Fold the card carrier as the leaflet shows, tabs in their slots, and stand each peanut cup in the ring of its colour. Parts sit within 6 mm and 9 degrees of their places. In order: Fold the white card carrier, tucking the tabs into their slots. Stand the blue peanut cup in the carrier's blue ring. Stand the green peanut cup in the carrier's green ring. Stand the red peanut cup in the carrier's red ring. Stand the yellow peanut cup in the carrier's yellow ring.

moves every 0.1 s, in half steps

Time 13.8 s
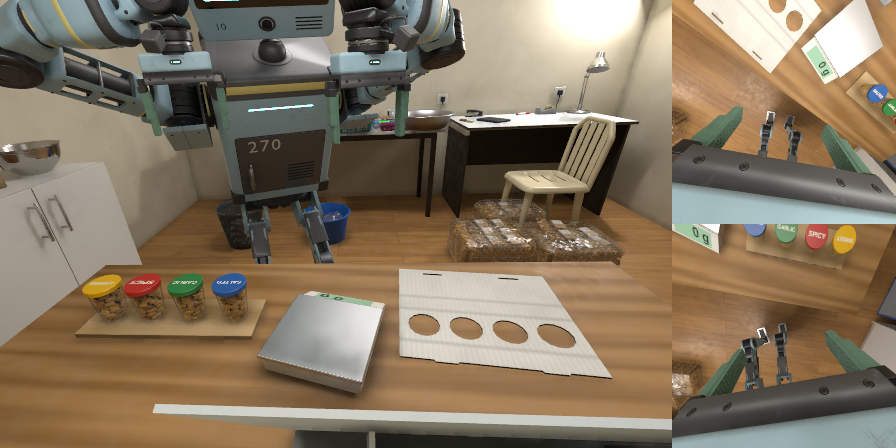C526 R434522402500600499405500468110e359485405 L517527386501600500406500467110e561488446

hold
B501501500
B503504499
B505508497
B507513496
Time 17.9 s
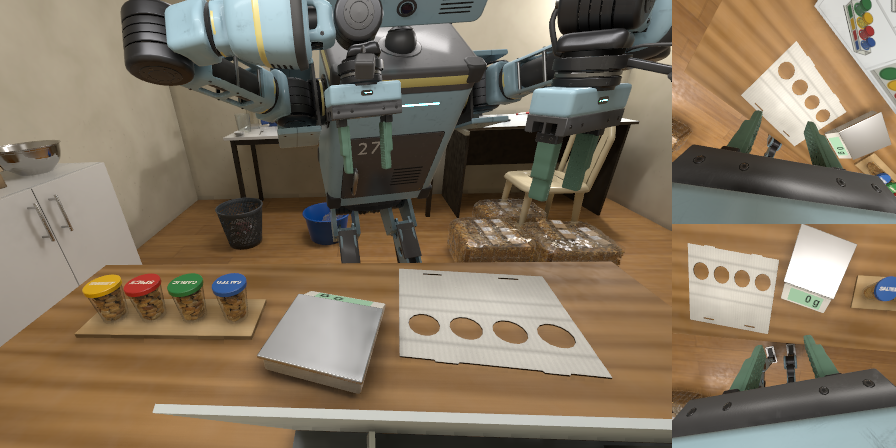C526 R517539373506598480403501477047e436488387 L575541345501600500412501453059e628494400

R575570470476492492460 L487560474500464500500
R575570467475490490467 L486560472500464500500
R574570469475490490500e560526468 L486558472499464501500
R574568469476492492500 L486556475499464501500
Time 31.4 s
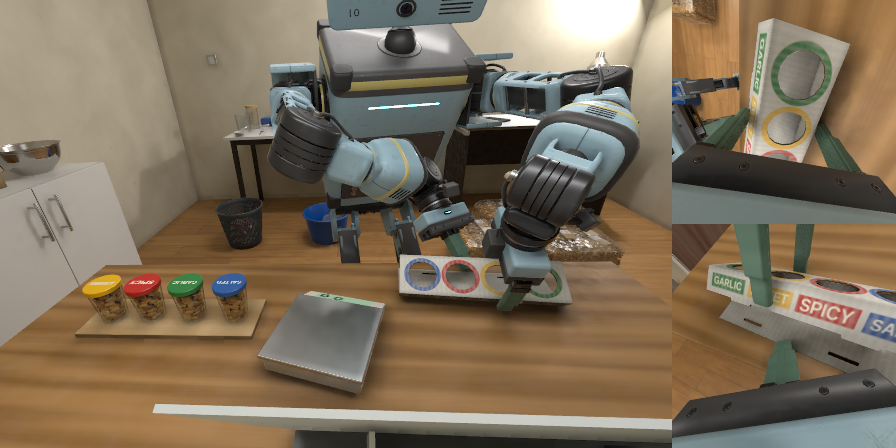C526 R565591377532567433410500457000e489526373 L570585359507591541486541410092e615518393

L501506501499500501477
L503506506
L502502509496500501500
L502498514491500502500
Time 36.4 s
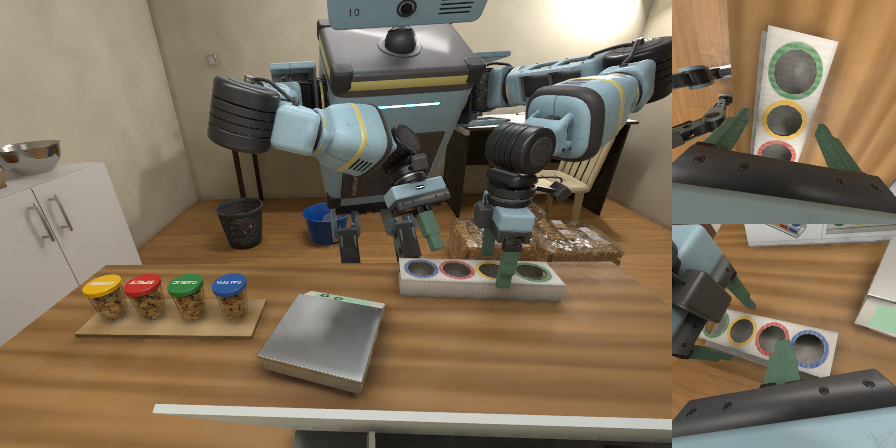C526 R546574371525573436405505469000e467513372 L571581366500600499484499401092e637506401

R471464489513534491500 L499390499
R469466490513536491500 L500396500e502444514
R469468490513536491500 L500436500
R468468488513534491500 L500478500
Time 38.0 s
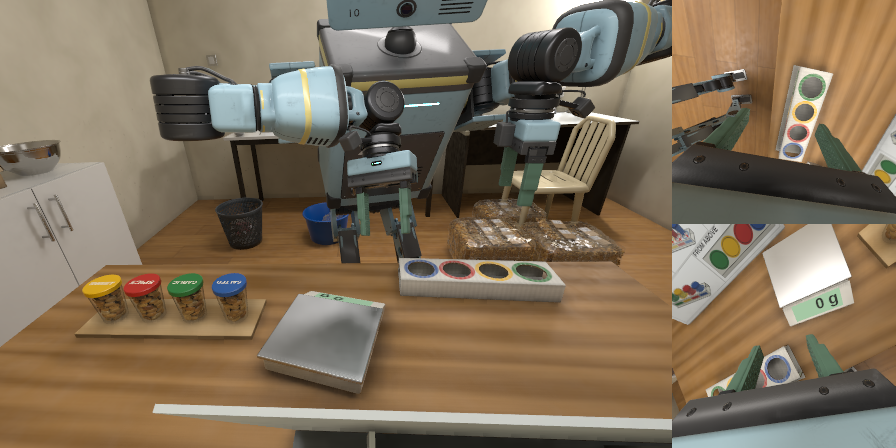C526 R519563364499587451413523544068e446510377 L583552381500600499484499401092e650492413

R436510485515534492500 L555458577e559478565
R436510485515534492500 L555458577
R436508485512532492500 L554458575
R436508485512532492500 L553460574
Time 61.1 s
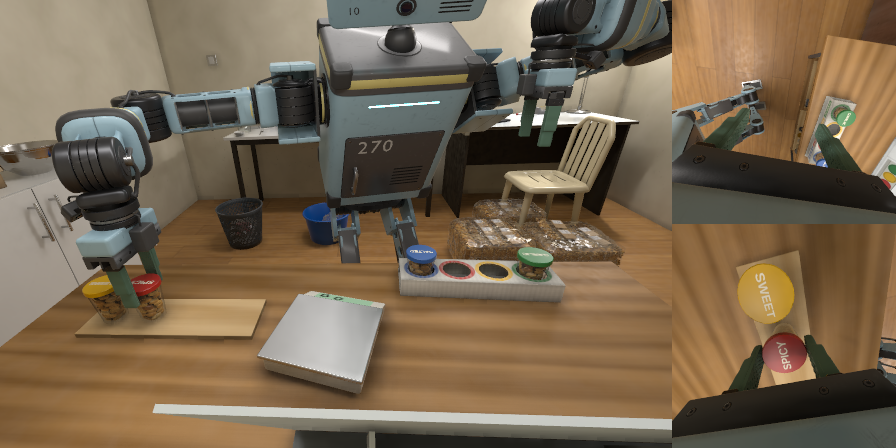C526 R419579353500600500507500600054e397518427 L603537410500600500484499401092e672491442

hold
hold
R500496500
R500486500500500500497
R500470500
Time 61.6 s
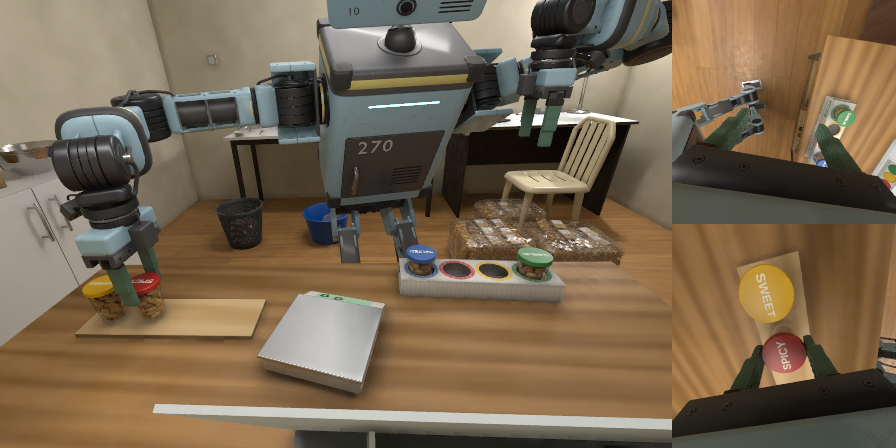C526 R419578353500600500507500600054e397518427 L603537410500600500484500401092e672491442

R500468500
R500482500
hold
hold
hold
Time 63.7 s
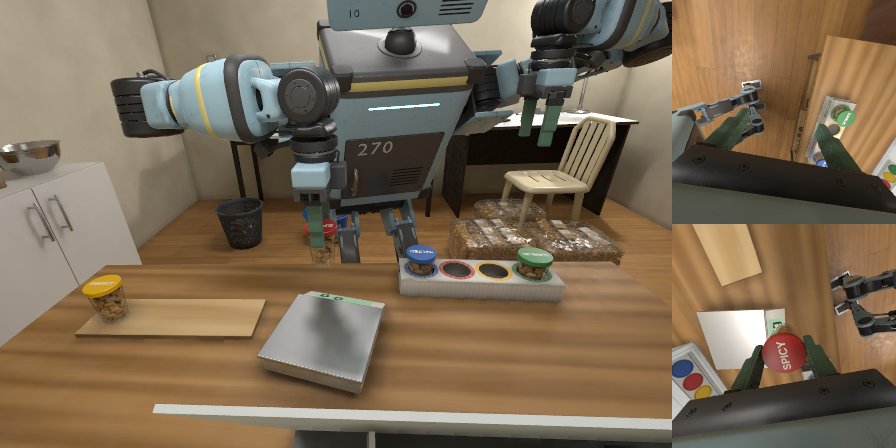C526 R497560362500600500514500599053e422511391 L603537410500600500484499401092e672492442

R607490514500502500500e585486442
R607490514500504500500e588484448
R607492514e593482454
R606496513500502500500
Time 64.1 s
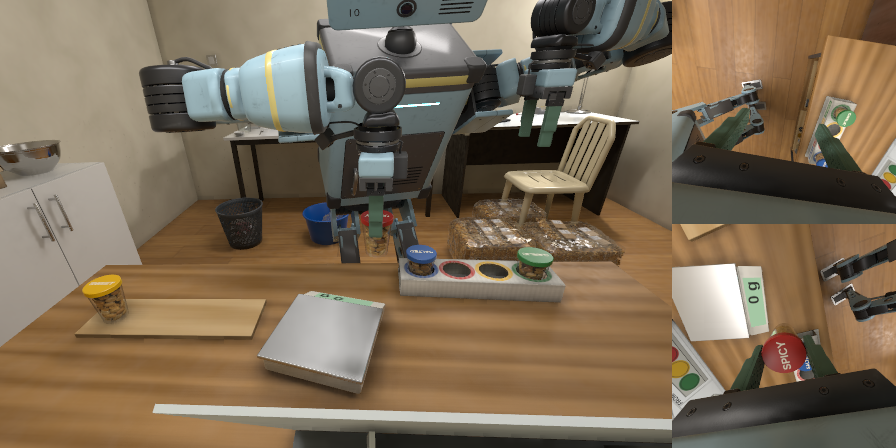C526 R520559365499600500516500599053e442507379 L603537410500600500484500401092e672491442

R607496511499502499500
R608498513499504499500
R606500513
R600510512500502500500
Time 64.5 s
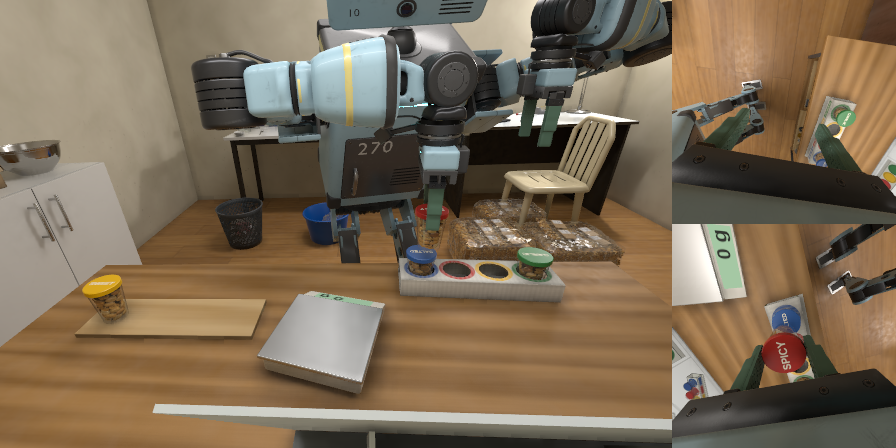C526 R543558368499600500518500598053e464507373 L603537410500600500484500401092e672491442

R589522512
R559540509e554512497
R528550504
R508534500
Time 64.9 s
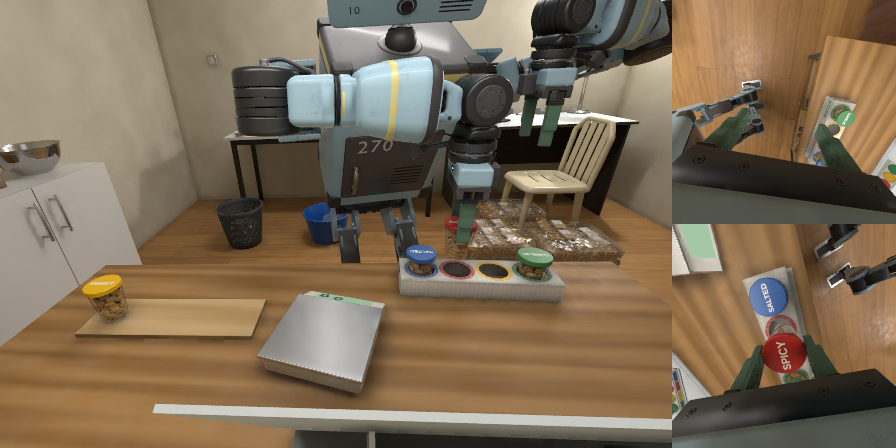C526 R554567369499600500519500598053e477509372 L603537410500600500484499401092e672491442

R500514500
hold
hold
R499512493
R496526487500498500500
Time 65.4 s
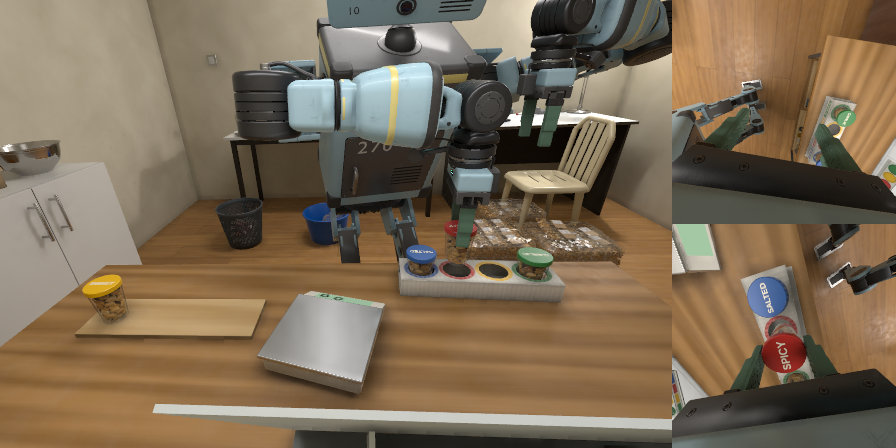C526 R554568369500600500519501598053e477511372 L603537410500600500484499401092e672491442

R496538490501494499500
R499544496500494500500
R500544500500494500500
R501536501
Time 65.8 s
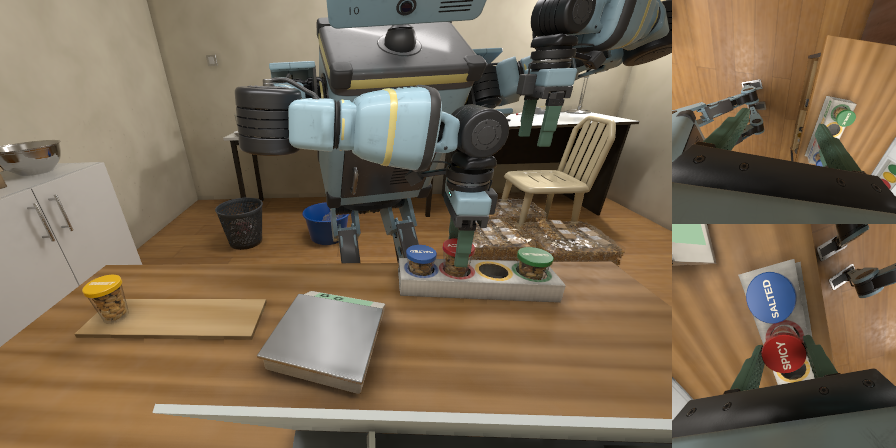C526 R554577367500600500514500599053e477516371 L603537410500600500484499401092e672491442

R500522500499498499500
hold
hold
hold
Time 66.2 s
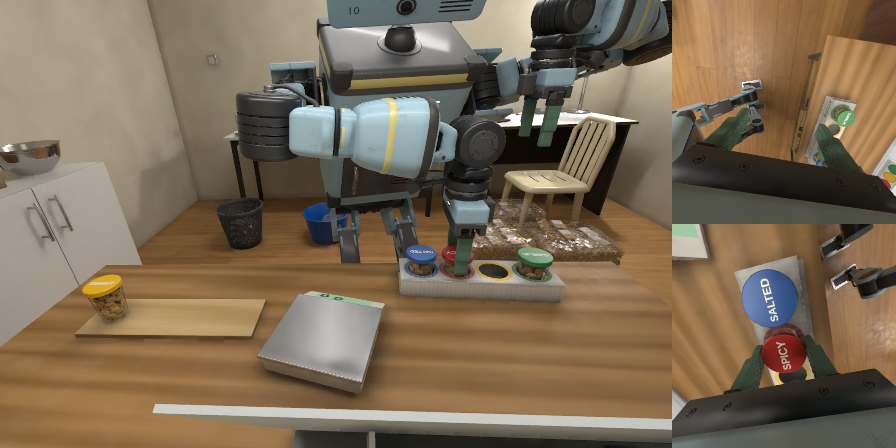C526 R554580367500600499514501599053e477518371 L603537410500600500484499401092e672491442

R500500500501500501521
hold
hold
hold
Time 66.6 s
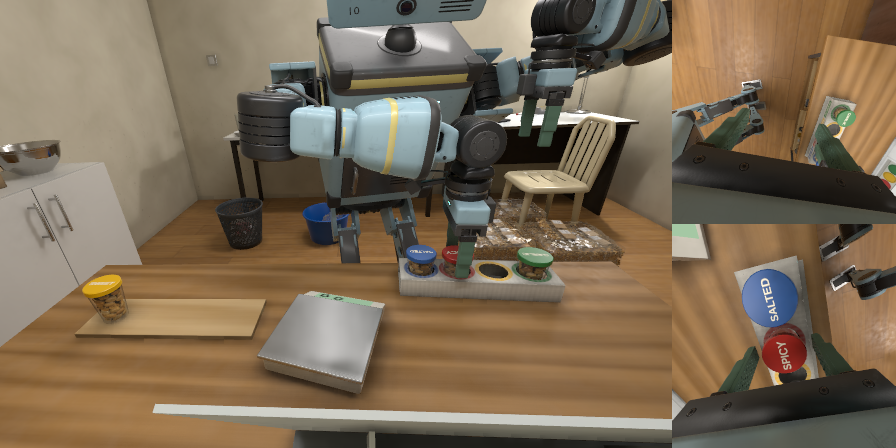C526 R554580367500600500513500599074e477518371 L603537410500600500484500401092e672491442

hold
hold
R493482498
R482452498
R455444495
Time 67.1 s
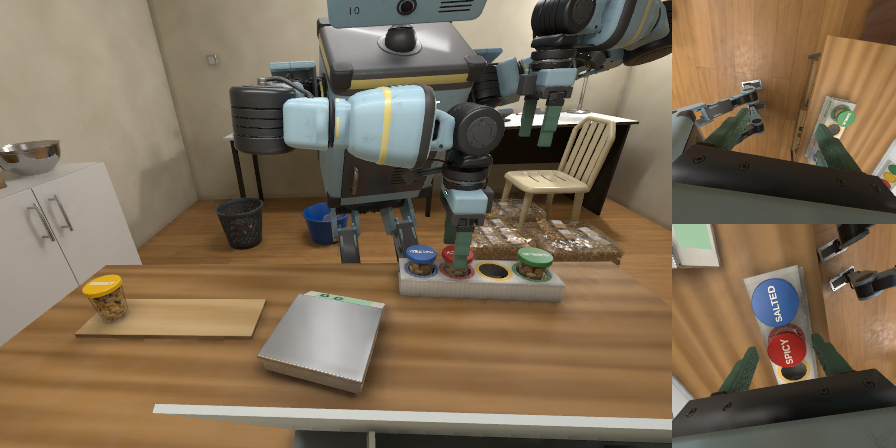C526 R551574367500600500513500599074e475515371 L603537410500600500484500401092e672491442

R420464491500498500500
R396484492
R389494490
R390496488500498500500e395492527
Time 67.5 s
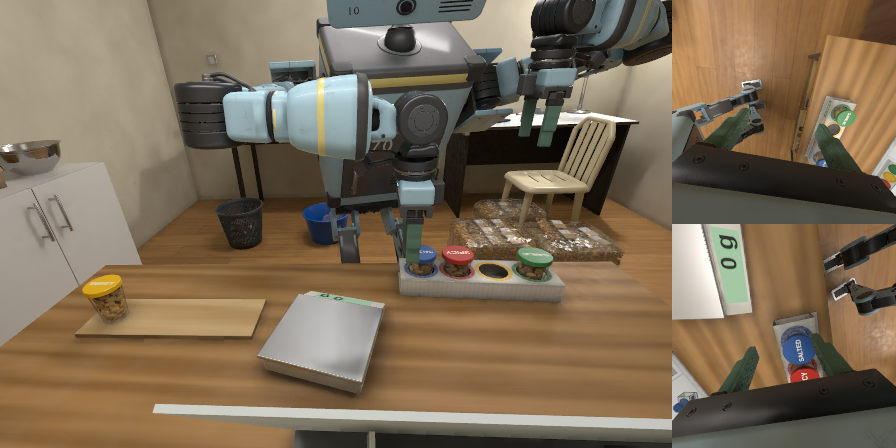C526 R529570365500600500513500599074e455513374 L603537410500600500484499401092e672491442

R390496488
R390496491
R389496490
R390498488501498501500
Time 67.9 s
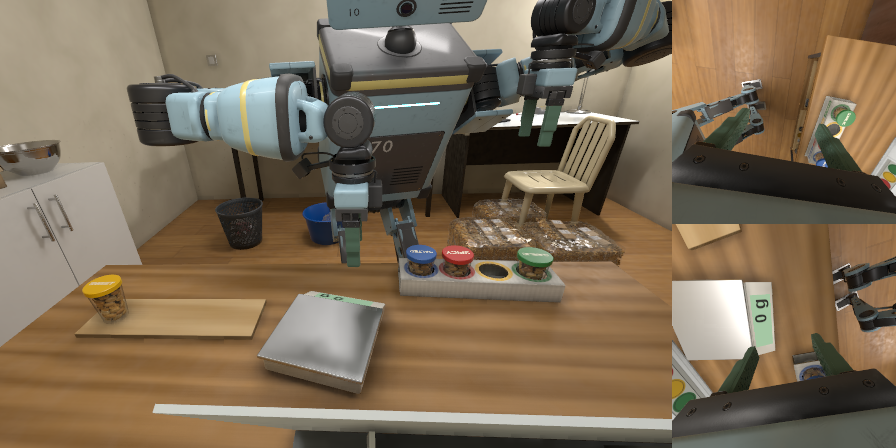C526 R505569363500600500512500599074e433513383 L603537410500600499484499401092e672491442

R390498488
R391498490500498500500e419500565
R390498488e428496567
R390496488499498501500
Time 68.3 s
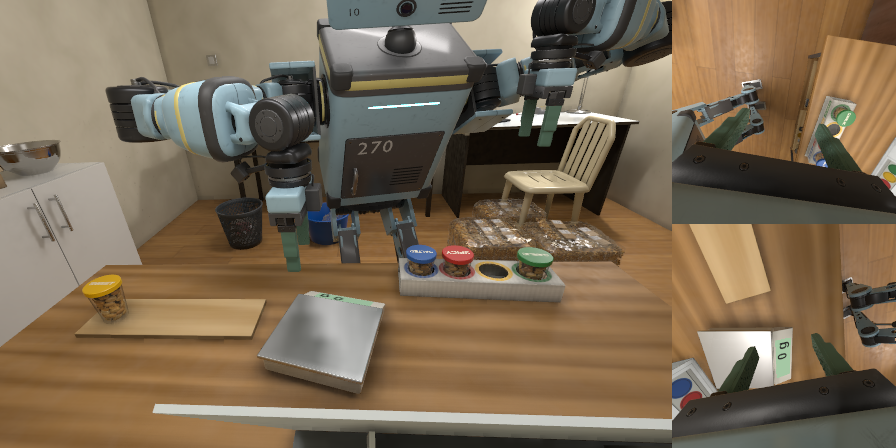C526 R481569360501600500510500599074e415513397 L603537410500600499484499401092e672491442

R389498490
R391500490501498501500
R390496488
R390496488
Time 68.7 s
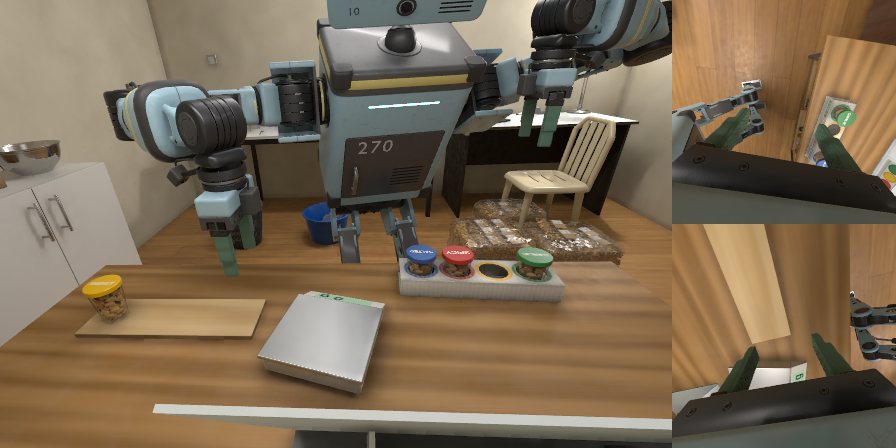C526 R457568358500600500509500600074e404515412 L603537410500600500484500401092e672491442

R390498488
R390498488499498501500
R390496488
R390496488
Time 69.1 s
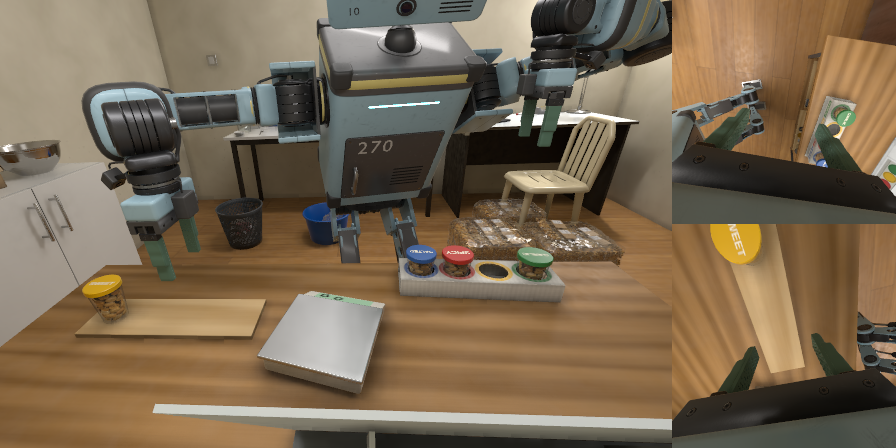C526 R433568356500600500508500600074e398516424 L603537410500600500484499401092e672491442

R390498488501498501500
R390498488
R394498490
R408504491
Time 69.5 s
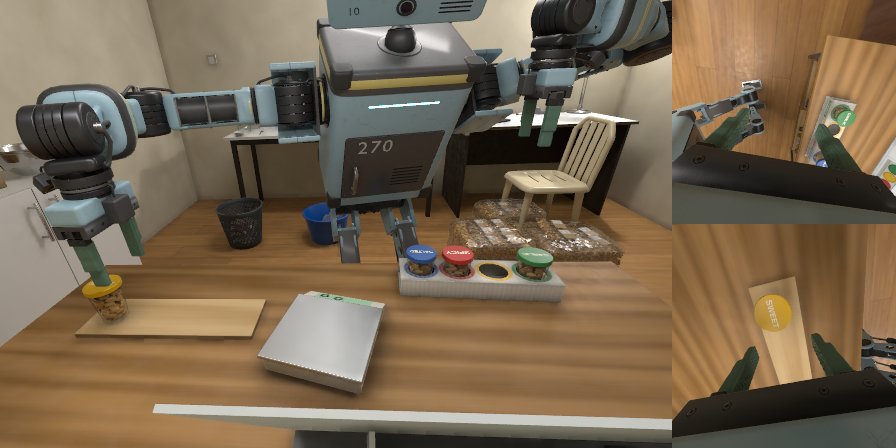C526 R410567354500600500507500600074e396516430 L603537410500600500484499401092e672491442

R428514492
R455516495
R480510499
hold
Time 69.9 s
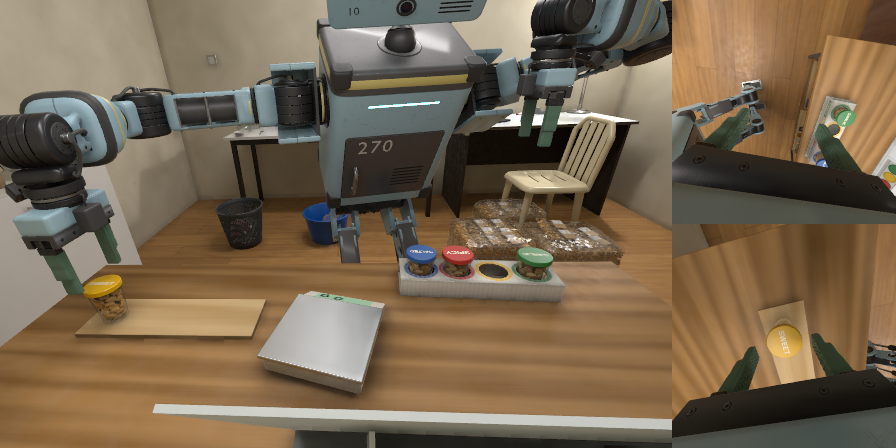C526 R401570354500600500507500600074e396517431 L603537410500600500484499401092e672491442

hold
hold
R501520499
R501540499
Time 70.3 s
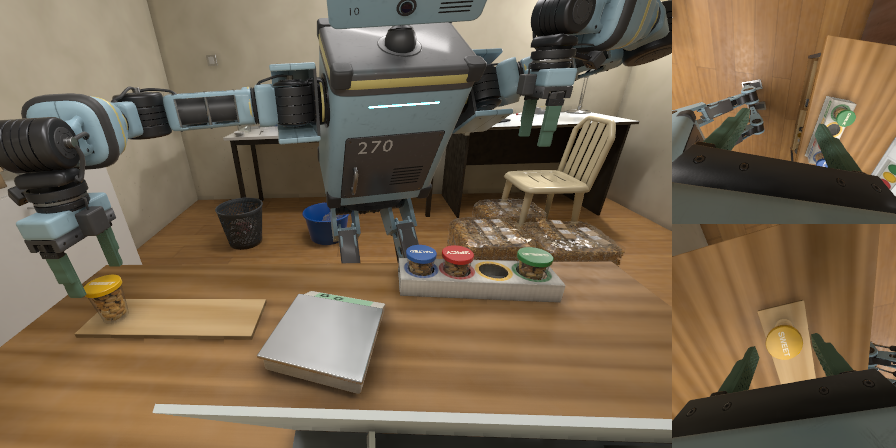C526 R402573353500600500507500600074e396517431 L603537410500600500484499401092e672491442

R500544500
R501534501
R501520501
hold
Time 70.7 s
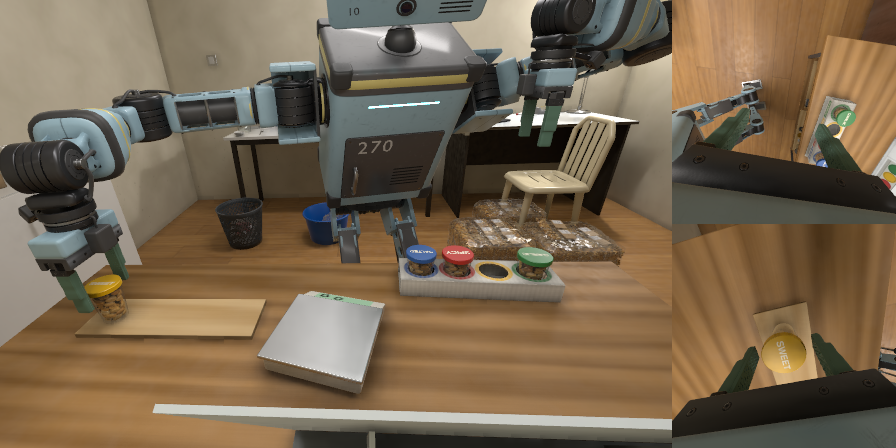C526 R402579354500600500507500600074e396518430 L603537410500600500484499401092e672491442

hold
hold
R500500500500500500477
hold
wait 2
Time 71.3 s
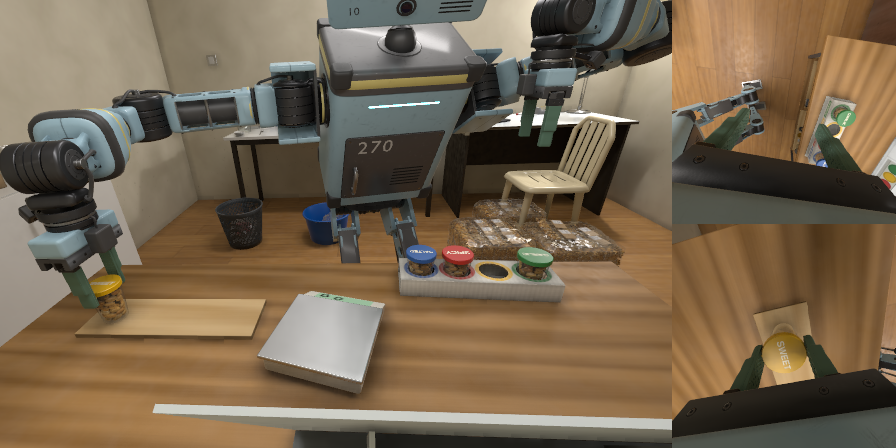C526 R402579353500600500507500600054e396518430 L603537410500600500484500401092e672491442

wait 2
R500498500500500500497
R500496500
R500484500
R500470500
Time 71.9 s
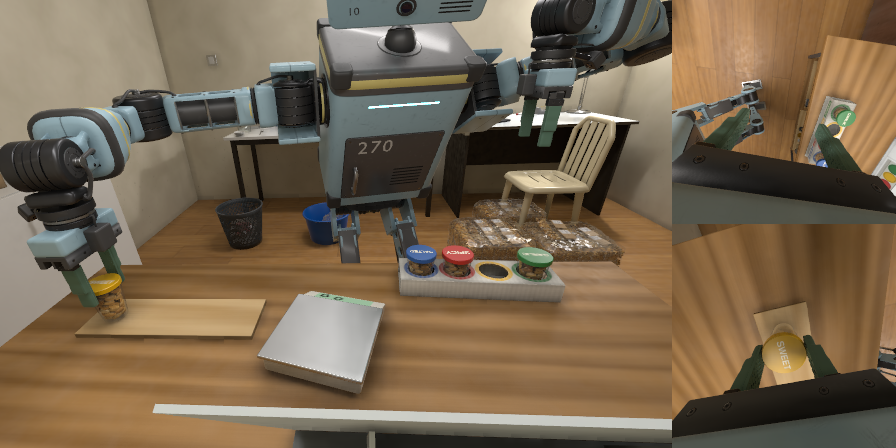C526 R402577353500600500507500600053e396518430 L603537410500600500484500401092e672491442

R500470500
R500482500
hold
hold
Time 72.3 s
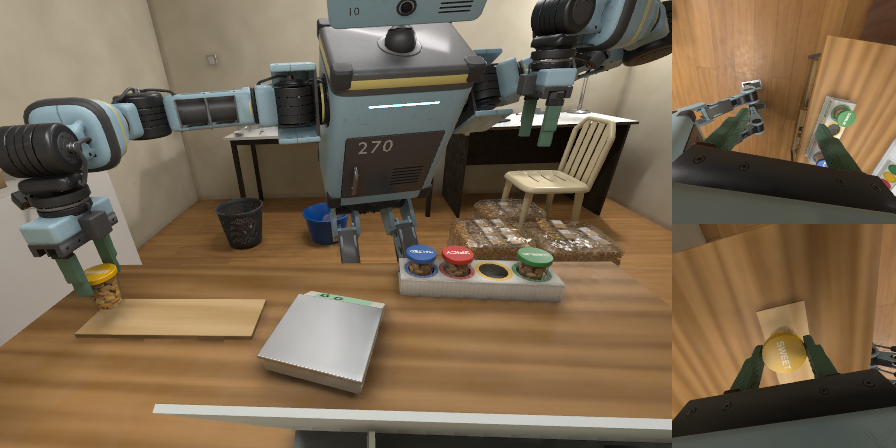C526 R402573354500600500507500600053e396517431 L603537410500600500484500401092e672491442

hold
R530484500500500500496
R562468503
R586464506
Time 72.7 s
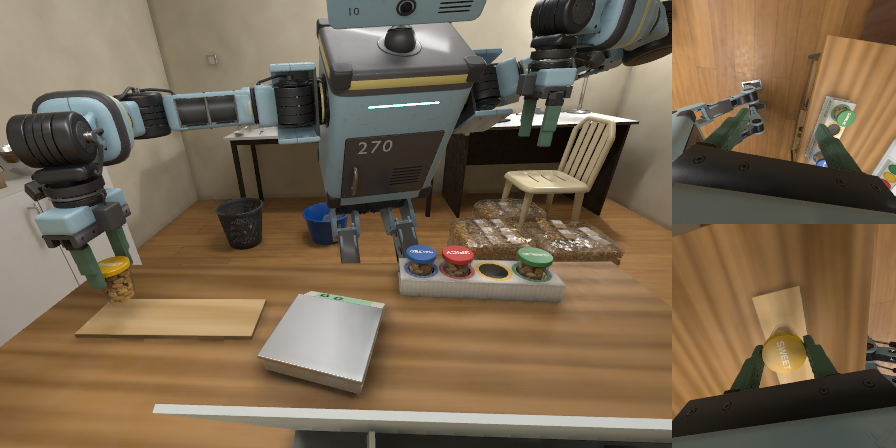C526 R410569354500600500507500600053e396517430 L603537410500600500484500401092e672491442

R597470507
R603478507
R604484508
R604490508499502499500
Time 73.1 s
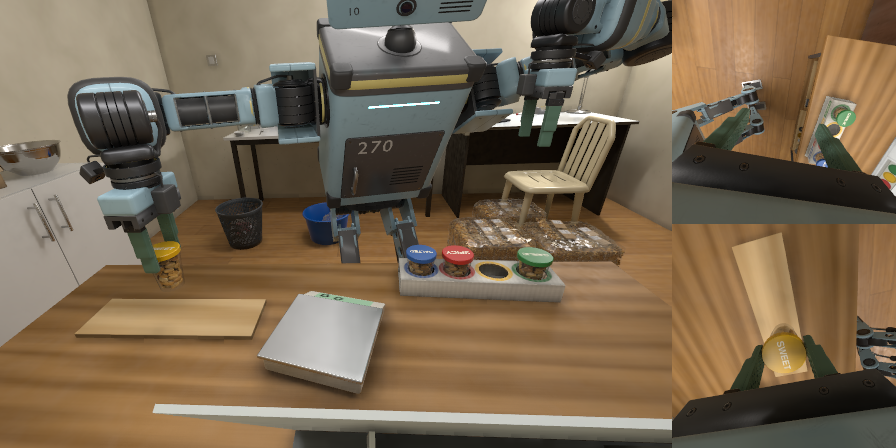C526 R433564356500600500507500600053e398517425 L603537410500600500484500401092e672491442

R606492507e516494458
R607492509501502499500e522492450
R607492509e527494446
R607494509e533494441
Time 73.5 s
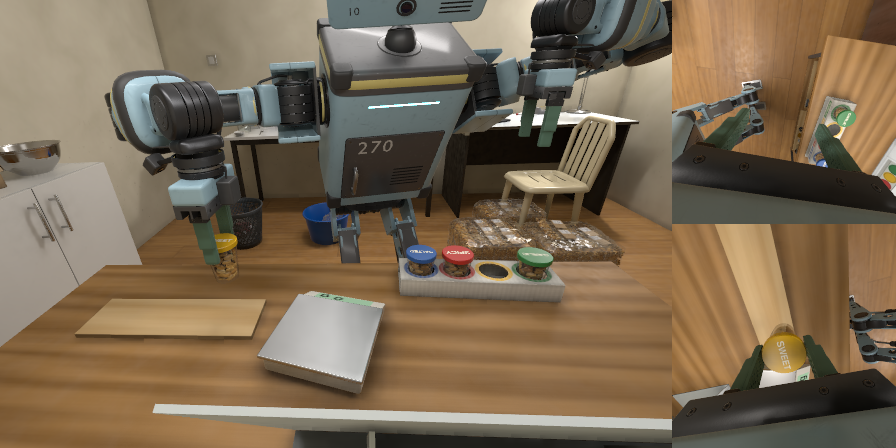C526 R456563357500600500509500600053e403516415 L603537410500600500484500401092e672491442

R606492507
R604492508500502500500
R604492508
R606494507
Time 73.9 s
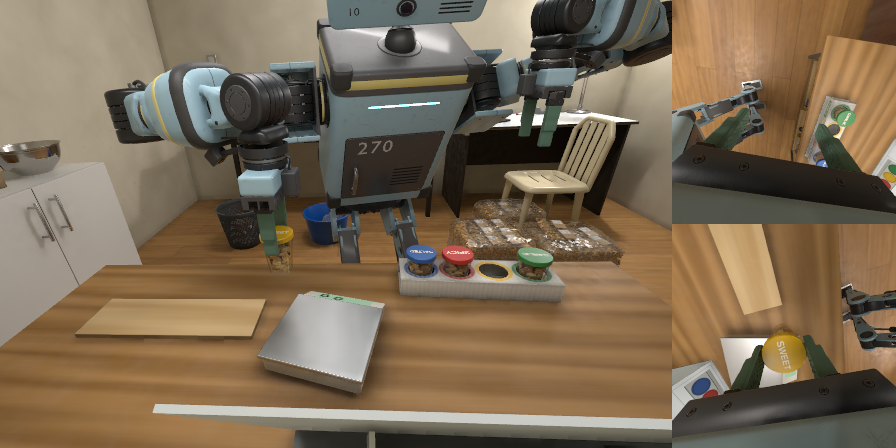C526 R479561359499600500510500600053e412514401 L603537410500600500484500401092e672491442

R606494507
R606492507500502497500e567492440
R606492507e572488443
R606492507500502500500e579486445
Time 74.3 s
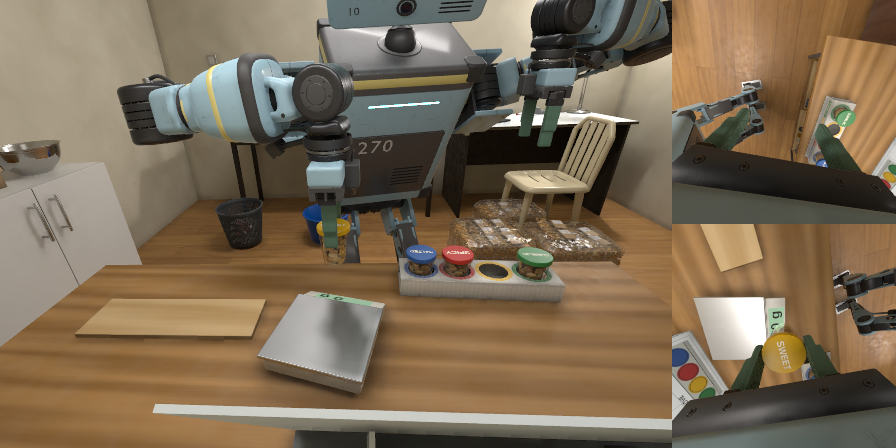C526 R502560360500600500511500599053e427513387 L603537410500600500484500401092e672491442

R606492510
R607492509
R604496508499502499500
R604498508
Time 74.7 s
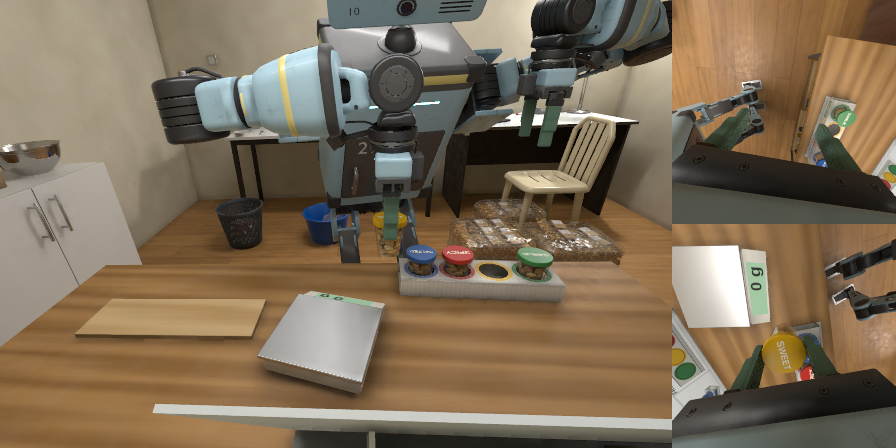C526 R525558362500600500512500599053e447511377 L603537410500600500484500401092e672491442

R606500507
R606500507
R606500507500502500500e601488487
R606498507
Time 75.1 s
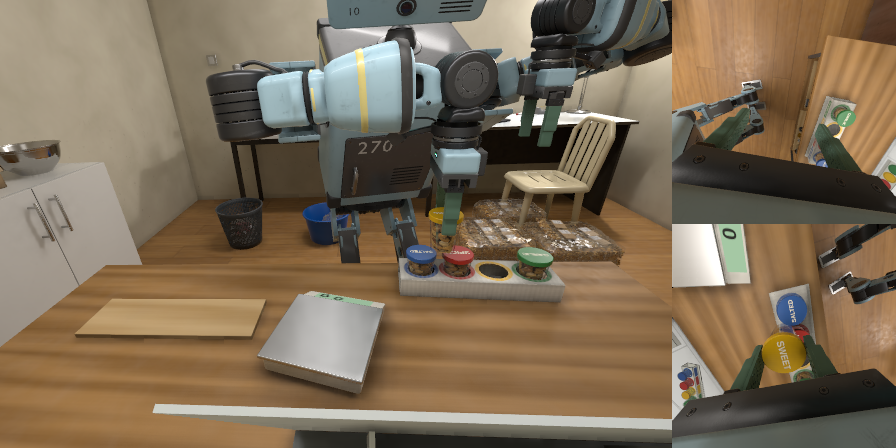C526 R548558363499600500513500599053e469510372 L603537410500600500484500401092e672491442

R606500507
R599510508
R586524506
R556540503
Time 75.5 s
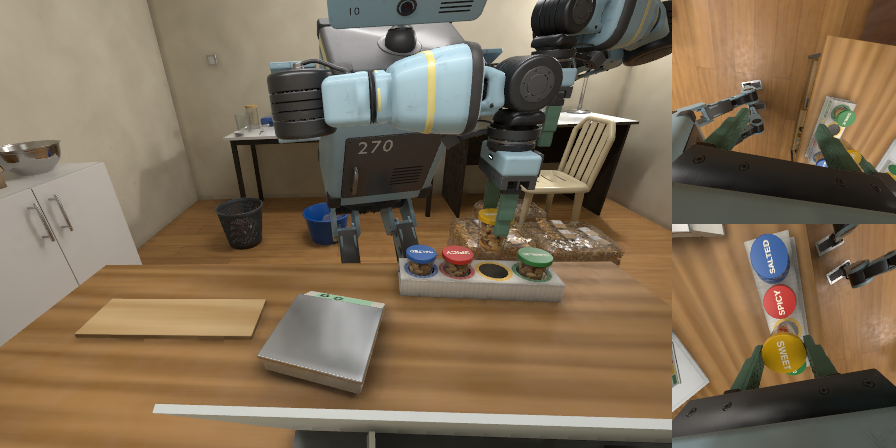C526 R568562365499600500513500599053e490511373 L603537410500600500484500401092e672491442

R525550501
R507536502
hold
R500500500
hold
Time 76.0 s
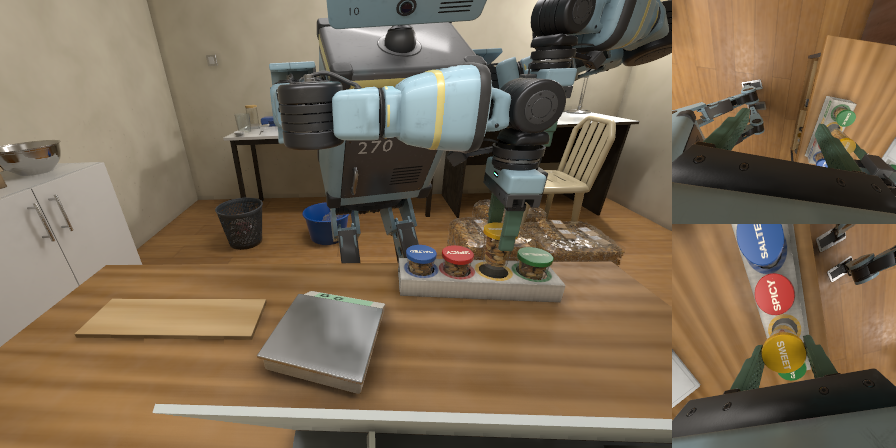C526 R570568365500600500513500599053e493515373 L603537410500600500484499401092e672491442

R499502499
R497518500
R499534501
R499542501
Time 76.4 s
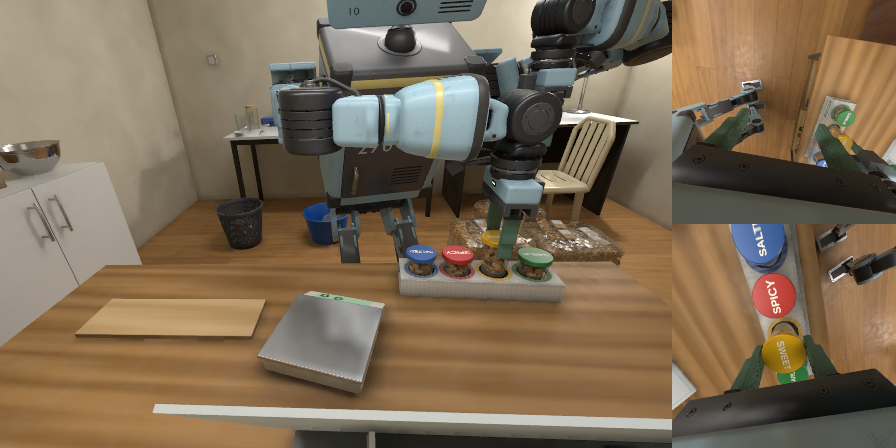C526 R570573365500600500513500599053e493517373 L603537410500600500484499401092e672491442

R501542501
R501538501
R500532500
R500518500
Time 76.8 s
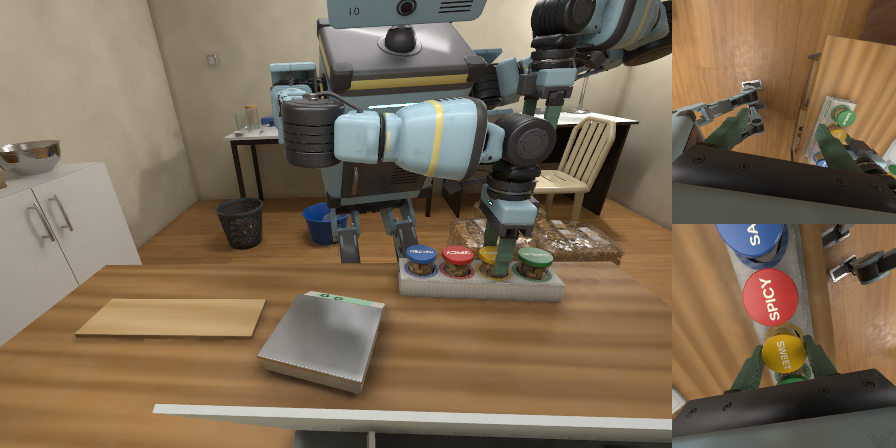C526 R570580365500600500513500599053e493521373 L603537410500600500484499401092e672491442

hold
hold
R500502500500500500527
hold
hold
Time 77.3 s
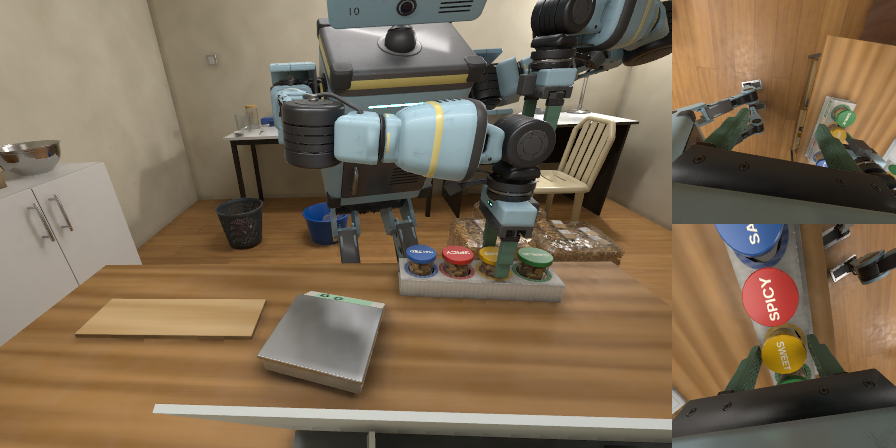C526 R570581365500600500513500599070e493521373 L603537410500600500484500401092e672491442

hold
hold
hold
R500486500
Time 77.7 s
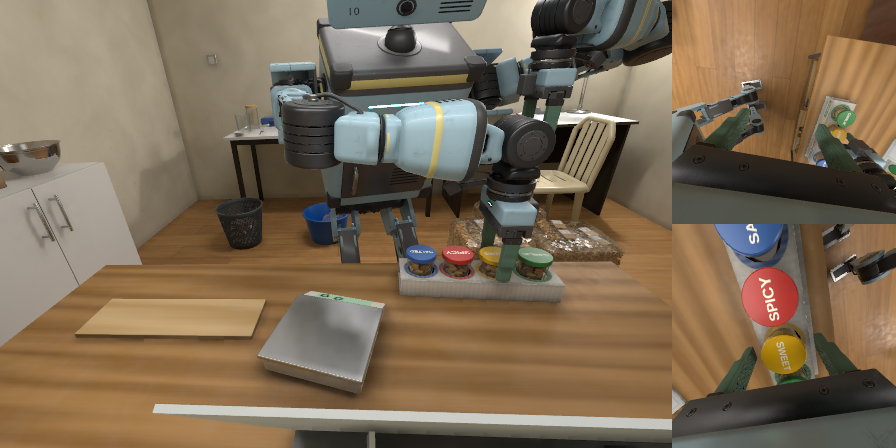C526 R570580365500600500513500599080e493521373 L603537410500600500484500401092e672491442

R500460500
R504436504
R509422513
R519424524
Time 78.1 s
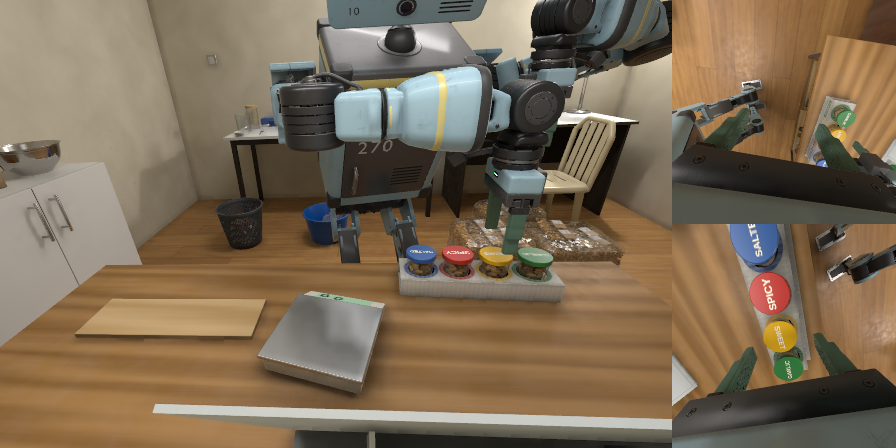C526 R571566367500600500513500599080e494515373 L603537410500600500484500401092e672491442

R524434530
R525446534
R524456532
R517470525
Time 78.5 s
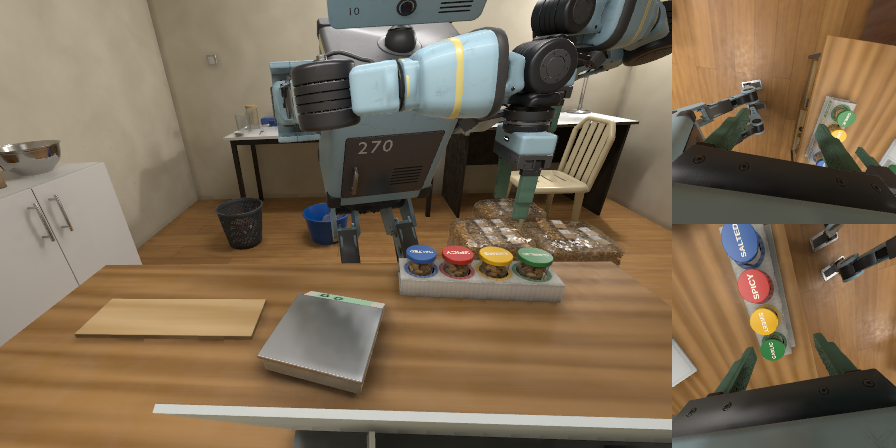C526 R577555374500600500513500599080e499509375 L603537410500600500484500401092e672491442

R509486510
hold
hold
hold
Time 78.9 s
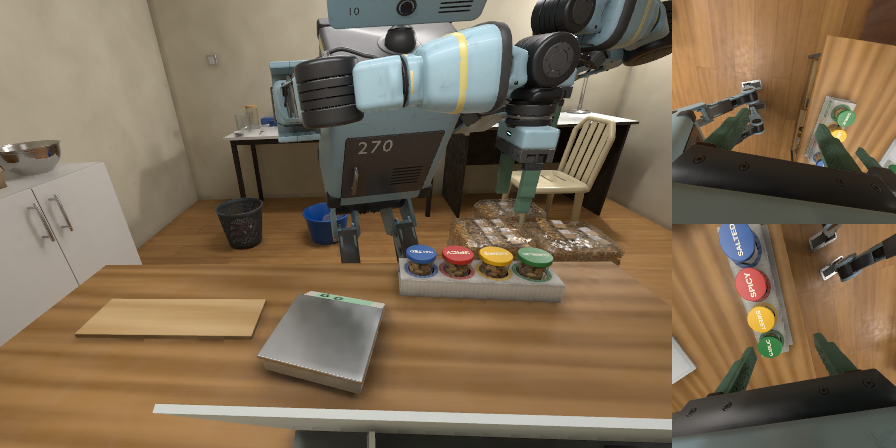C526 R577554375500600500513500599080e500508376 L603537410500600500484500401092e672491442

hold
hold
hold
hold
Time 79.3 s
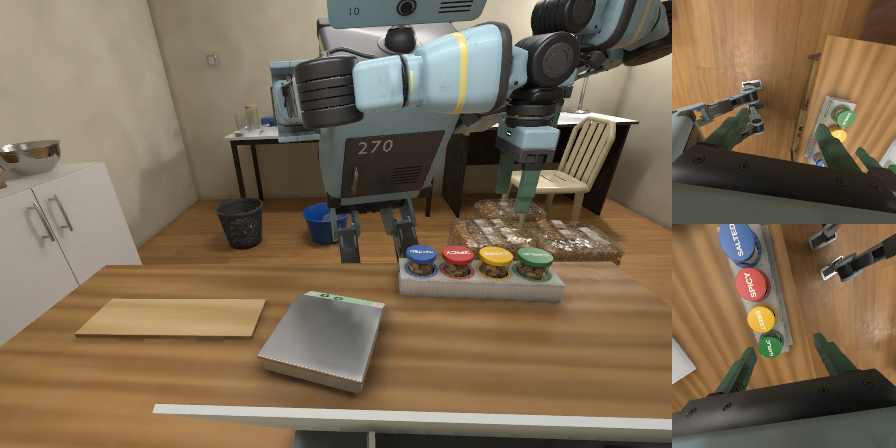C526 R577554375500600500513500599080e500508376 L603537410500600500484500401092e672491442

done
